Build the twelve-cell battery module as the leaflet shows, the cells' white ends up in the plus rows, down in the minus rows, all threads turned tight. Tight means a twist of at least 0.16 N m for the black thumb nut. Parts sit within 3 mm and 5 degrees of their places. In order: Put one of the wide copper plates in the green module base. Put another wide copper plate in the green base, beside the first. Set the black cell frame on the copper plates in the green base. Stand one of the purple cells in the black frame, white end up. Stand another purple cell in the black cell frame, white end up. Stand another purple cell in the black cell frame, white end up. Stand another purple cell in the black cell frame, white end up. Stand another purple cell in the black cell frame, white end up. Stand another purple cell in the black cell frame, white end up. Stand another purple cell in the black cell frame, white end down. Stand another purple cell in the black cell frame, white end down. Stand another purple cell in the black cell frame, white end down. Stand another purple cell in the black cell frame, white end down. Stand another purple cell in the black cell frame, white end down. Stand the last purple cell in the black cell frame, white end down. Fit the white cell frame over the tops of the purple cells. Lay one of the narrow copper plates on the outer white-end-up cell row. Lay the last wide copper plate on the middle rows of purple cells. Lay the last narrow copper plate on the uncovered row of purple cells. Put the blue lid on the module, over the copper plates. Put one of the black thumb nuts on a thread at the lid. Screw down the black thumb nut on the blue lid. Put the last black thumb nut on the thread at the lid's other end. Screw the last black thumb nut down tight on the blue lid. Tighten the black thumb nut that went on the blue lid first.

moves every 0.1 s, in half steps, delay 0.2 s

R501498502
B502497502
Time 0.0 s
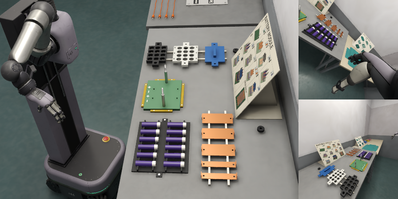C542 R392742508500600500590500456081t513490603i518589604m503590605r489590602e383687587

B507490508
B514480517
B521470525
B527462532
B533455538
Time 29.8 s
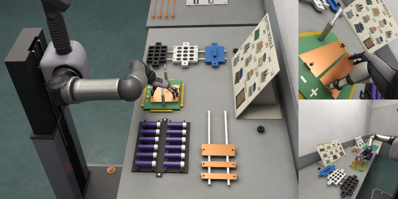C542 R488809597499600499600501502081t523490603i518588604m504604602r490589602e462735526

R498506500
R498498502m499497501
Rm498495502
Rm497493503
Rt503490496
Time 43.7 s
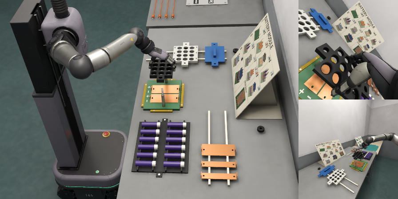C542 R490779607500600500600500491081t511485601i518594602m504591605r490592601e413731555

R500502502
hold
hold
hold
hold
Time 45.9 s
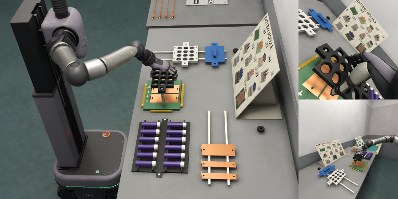C542 R490790606503599511600499491081t513485601i517594602m503591605r490592602e411736553

R500546502e508524501
R498562502e512526503
R498574502e510528501
R498572502
R498550502
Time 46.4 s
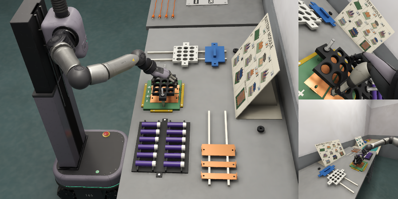C542 R491802606502599511600499491081t513485601i518594602m503591605r490592602e412740553

hold
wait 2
R498498504
R498502504
R498506504
R498510502
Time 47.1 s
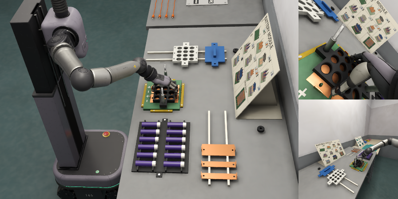C542 R491809606503599511600498491081t512485601i518594602m503591605r490592602e414742553

R498508502
hold
R500496502
hold
hold
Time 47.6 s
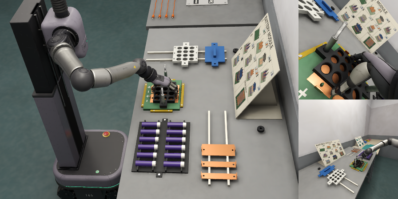C542 R491810606503599511600498491081t512485601i517594602m503591605r489592602e414743553

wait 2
R498498502
Rt499507502i499494502m501496501r500498501
Rt500499500i500501500m500499500r500500501
Rt500499499i500502499m500502499r500501499
Rt500498498i500503498m500503498r500503498
Rt499497498i500504497m500504497r500504497
Rt500496498i500505497m500504498r500504497
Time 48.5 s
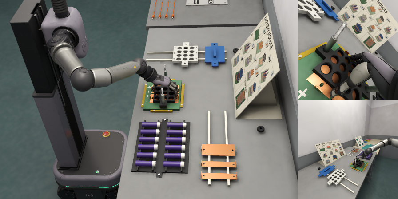C542 R491810606503599511600498491081t512483600i517595602m503593604r489593601e414742553

Rt500498499i500506496r500503498
Rt500501500i500505496
Rt500501501i500505497m500502499r500502499
Ri500502498m500501499
Ri500500499
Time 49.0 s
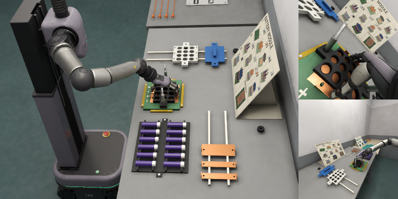C542 R490810606502599511600499491081t512481599i517598600m503597601r489598598e414742553

Ri500500499
hold
Ri501502498
Ri501503497
Ri501503496
Ri501504495
Ri500501498
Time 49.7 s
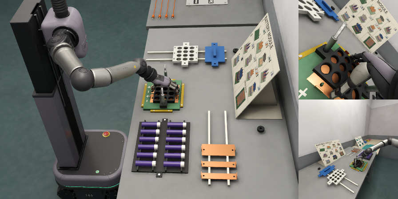C542 R490810606502599511600499491081t512481599i518597601m503598601r489599597e414742553

hold
hold
R500490502i500499501
R500472502
R500444502
R500416502
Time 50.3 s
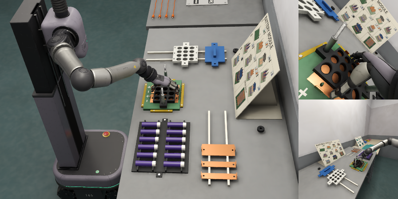C542 R490809606502599511600499491081t512481599i518598599m503598601r489599597e414742553

R500396502
R498384502
R498386502
R498398502
R500426504
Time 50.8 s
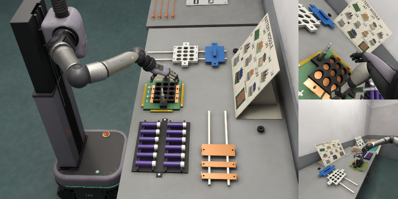C542 R491790606503599511600498491081t512481599i518598599m503598601r489599597e410735552

R500458504
hold
R500496502
hold
R500498502
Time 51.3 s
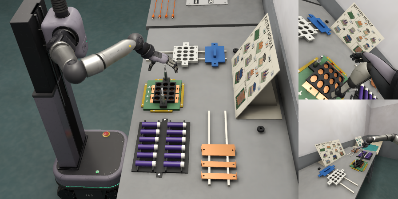C542 R490778606502599511600499491081t512481599i518598599m503598601r489599597e409732553

Rm500499500
Rt500502501i498497502m500484501r500493502
Rt500505503i496494504m500458493r500465501
Rt501507504i496492504m501445472r501443483
Rt501507503i497493503m502459465r502447463
Rm501481473r503471462
Rm501495488
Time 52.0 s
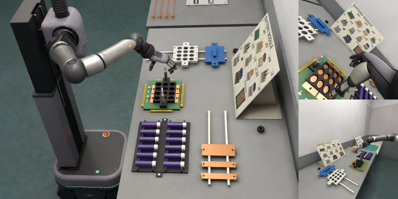C542 R490778606502599511600499491070t513486602i514591603m504547585r489551591e409732553

Rm500498494
Rm500499496r500499495
Rr500500496
B498495505
B495487512
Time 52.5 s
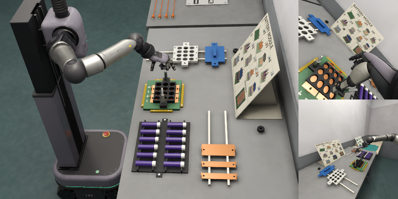C542 R490778606502599511600499491061t513490603i513589604m505537563r492534558e409732553

B492477521
B490468529
B487460537
B485452544
B483446550
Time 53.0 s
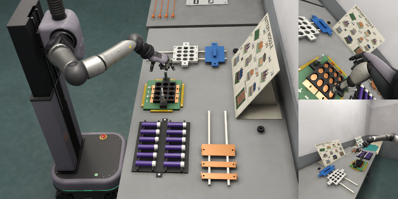C542 R489778605502599511600499498060t513490603i513589604m505537563r492534556e412732544

B482440556
B481436560
B480432563
B479430564
B479429565
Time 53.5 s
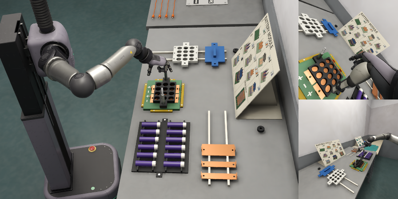C542 R486778599500599511599498517060t513490603i513589604m505537563r492534556e423732525

B480430565
B480431564
B481434561
B482439556
B483445551
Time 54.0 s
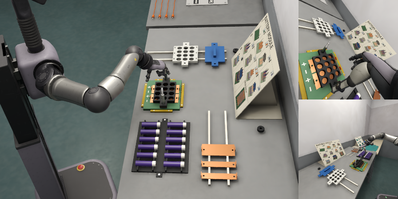C542 R485778592497599511592499539060t513490603i513589604m505537563r492534556e440732506

B484451546
B487458539
B489466531
B492475523
B495485515
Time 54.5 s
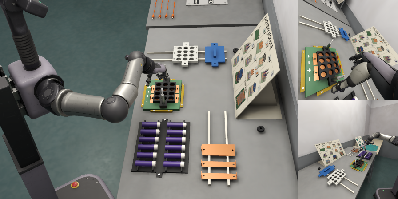C542 R484778587495599510584498554060t513490603i513589604m505537563r492534556e454732495

B498494507
hold
hold
hold
hold
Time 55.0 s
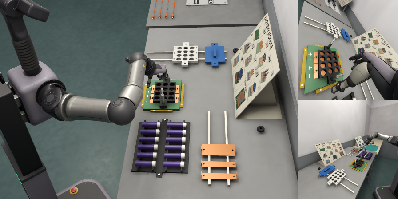C542 R484778587495599510582499557060t513490603i513589604m505537563r492534556e456732494

hold
hold
hold
hold
R497500492500494503500t500507501i500493501
R496502482503486506500t500517501i500484501
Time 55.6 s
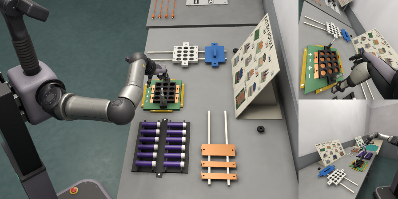C542 R485778587495599510582499557060t513490603i513589604m505537563r492534556e456732494

R494506466506474511500i499485501
R492508456509466514500t499513500i499487500
R491508449511460517500t499513500i500487500
R490508448510458518500t500507500i501495500
R490508448510458518500t501520497i502483497m500500498r500500498
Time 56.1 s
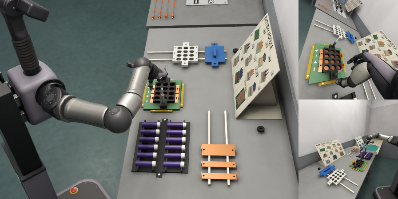C542 R483779580485598512570502571030t512510604i512568605m505537563r492534556e452736485

R490510448510458518500t500502500i500496500m501500500r500500499
R491510446510458518500t500501500
R491510446510458518500t501510498i501489498m500500499
R491510446510456518500t500499500i500501500m499500500r500500501
R491512449510456518500t500497501
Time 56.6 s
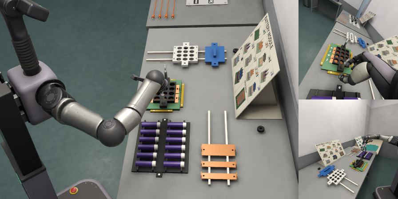C542 R481782568468594512545504589014t513520604i513557605m506536562r492534555e447741478

R491528449510456518500m500500501
R490548451509460517500
R491578460506468514500
R493598473504478510500
R496596487503486506500
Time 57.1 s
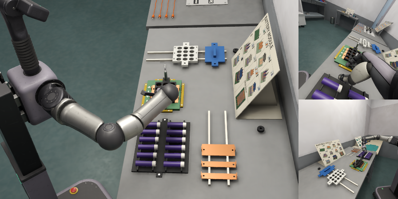C542 R479789557453588507516501599018t513518605i513560605m505536562r492534556e447744478

R497578494
R499546499
hold
R499504501
hold
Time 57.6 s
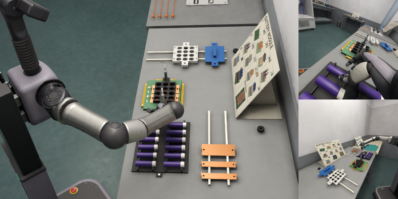C542 R478804555450586505510500600018t513518605i513560605m505536562r492534556e449746480

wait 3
R501512499
R504526499499500499500
R504538499
R503540500
R500528500
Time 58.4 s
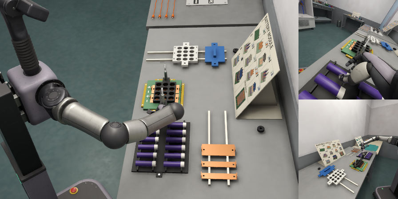C542 R479807554450587505510500600018t513518605i513560605m505536562r492534556e450746481

hold
hold
hold
hold
Rt500507500i500497501
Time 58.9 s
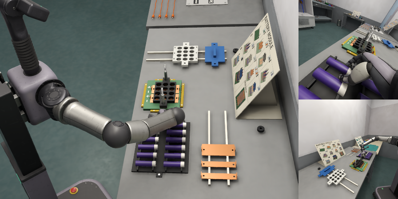C542 R479812554450587505510500600018t513518605i513560605m505536562r492534556e451747482

hold
Rt500506500i500496500
Rt500505500i500494500
Rt500505500i500494500
Rt500502499i500498499
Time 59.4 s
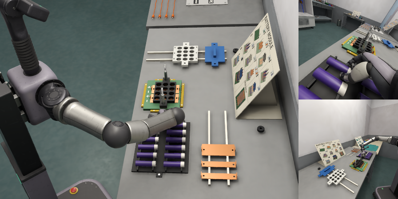C542 R479812554451587505510500600011t513524605i513557606m505536562r492534556e451747482

Rt500503499i500497499m500500499r500500499
Rm500500498r500500498
R496492501
R492480503m500500498r500500498
R483464503
R470450505
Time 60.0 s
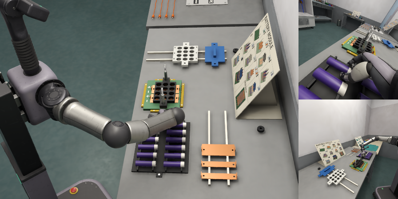C542 R479811554451587505510500600010t513524605i513556606m505537560r492534554e450746482

R459446505
R451452505
R455464506
R470480505
hold
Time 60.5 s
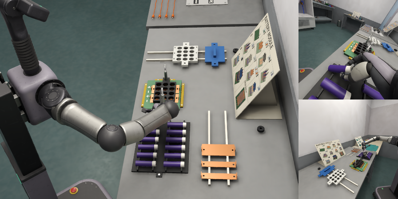C542 R472802555451587505510500600010t512524605i513556606m505537559r492534553e445746476

hold
hold
hold
hold
R499494501t501507498i501493498m500500499r500500499
R499478501t501510497i501490497m500500497r500500498
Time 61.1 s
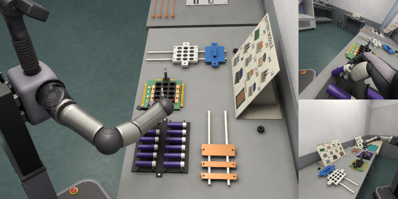C542 R469800555451587505510500600010t512524605i513556606m505537559r492534553e444746475

R500458506t501510497r500500498
R506432520499504496500t501511497i501490497m500500497r500500498
R516416538497510492500m500500497r500500498
R528416566496516484500r500500498
R536428586494520480500m500500498r500501498e536472541
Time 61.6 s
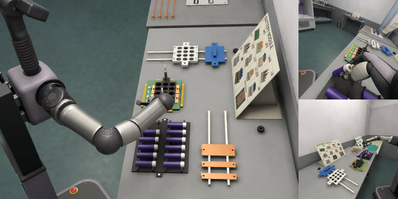C542 R471791558453588505512501599008t513525604i513555605m505537555r492534550e445745475

R542438600493524476500e544466558
R545446606493526476500e546462567
R545450608491526475500m500501499r500501499e545458574
R546454610493526473500
R546460613493528473500
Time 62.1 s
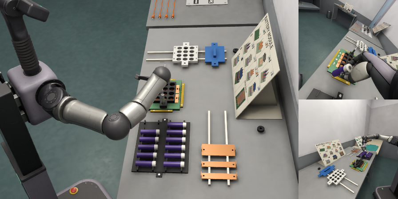C542 R480777578468595507529503596008t513525604i513555605m505537553r492535548e454737487

R548466614493528473500
R549474615491528472500
R549480615491528472500
R548488611491528472500
R543498601494524475500e505474612
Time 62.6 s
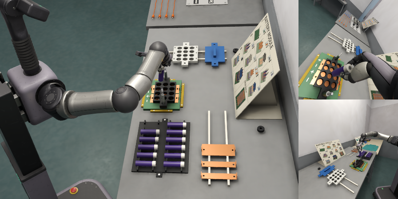C542 R492771602488599505548502588009t513525604i513555605m505538553r492536547e460726509

R529516570496518482500e504492579
R516532538497510489500e505508544
R506530511
hold
hold
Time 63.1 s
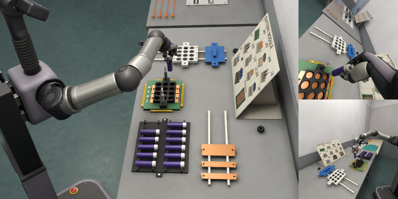C542 R498774616500600502558499582009t513525604i513555605m505538553r492536547e461723525

R497498500501500499500
hold
hold
hold
R499514499499500501500
